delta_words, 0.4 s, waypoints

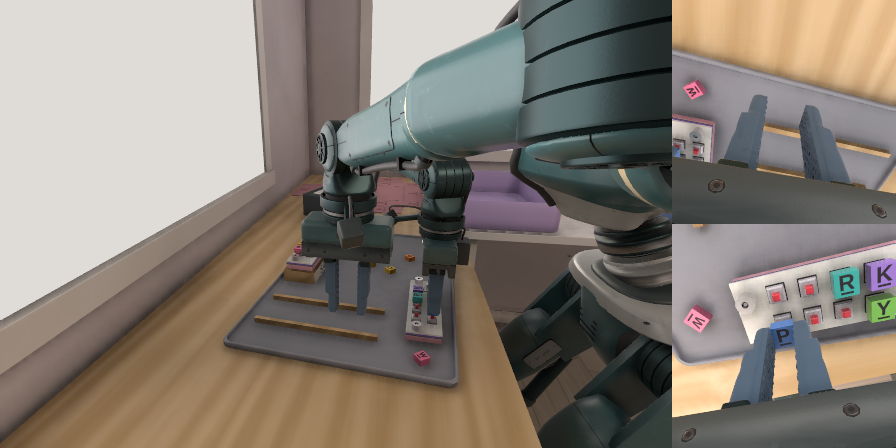R 160 328 541, 0 100 0, 23 0 97, 17. L 15 269 443, 0 100 0, -97 0 23, 28. Base. Camera 390, 0 33 94, 100 0 0

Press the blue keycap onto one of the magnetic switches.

R left 1 down 4 tipaway 0 close 17 L right 1 down 1 B499500500
